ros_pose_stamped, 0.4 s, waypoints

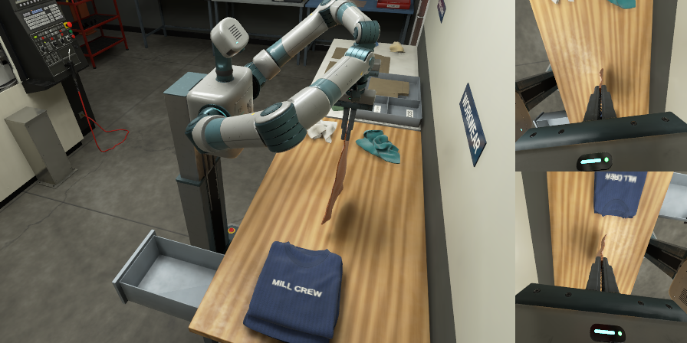R 535 -123 1313, 0 5 -100, -100 1 0, 4. L 536 122 1312, 1 0 -100, 100 0 1, 3. Base. Camera 576 -1112 1941, -26 73 -63, 95 32 -2
right_pose: {position: {x: 0.5345, y: -0.1229, z: 1.3127}, orientation: {x: -0.705, y: 0.709, z: 0.018, w: 0.018}}
right_gripper: {position: 0.0037}
left_pose: {position: {x: 0.5360, y: 0.1224, z: 1.3122}, orientation: {x: 0.707, y: 0.707, z: 0.002, w: 0.003}}
left_gripper: {position: 0.0034}
base: {forward: 0.0000, left: 0.0000, turn_left: 0.000}

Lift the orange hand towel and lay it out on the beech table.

right_pose: {position: {x: 0.5340, y: -0.1230, z: 1.3125}, orientation: {x: -0.707, y: 0.706, z: 0.017, w: 0.017}}
right_gripper: {position: 0.0049}
left_pose: {position: {x: 0.5359, y: 0.1225, z: 1.3125}, orientation: {x: 0.708, y: 0.707, z: 0.002, w: 0.002}}
left_gripper: {position: 0.0036}
base: {forward: 0.0003, left: -0.0001, turn_left: 0.000}
